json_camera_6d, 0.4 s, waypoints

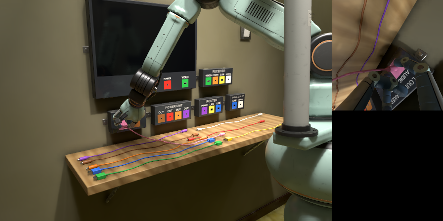R -160 65 1000, -35 63 69, -43 -77 48, 36, tips 0 29 103, 23 10 146, -22 10 145. Base. Camera 1171, -1 -98 -22
{"arm": {"position": [-0.160, 0.065, 1.000], "rotation": [-0.833, 0.130, -0.537, -0.428, -0.766, 0.479], "gripper": 0.036, "thumb": [0.000, 0.029, 0.103], "index": [0.023, 0.010, 0.146], "middle": [-0.022, 0.010, 0.145]}, "base": [0.000, 0.000, 0.000]}

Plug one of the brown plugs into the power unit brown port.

{"arm": {"position": [-0.157, 0.063, 0.995], "rotation": [-0.836, 0.129, -0.534, -0.426, -0.767, 0.481], "gripper": 0.034, "thumb": [0.000, 0.029, 0.102], "index": [0.020, 0.011, 0.147], "middle": [-0.020, 0.011, 0.146]}, "base": [0.000, 0.000, -0.001]}
